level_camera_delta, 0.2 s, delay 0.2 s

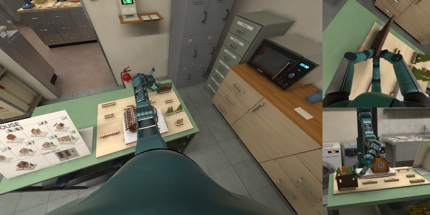R -24 603 638, 60 76 24, 36 1 -93, 3, tips 0 -15 153, 7 4 152, -6 4 152. Base. Camera 698, 0 81 59, 100 0 0

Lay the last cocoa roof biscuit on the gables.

R500459499500500500497t500510496i490494494m510495494 B500500500
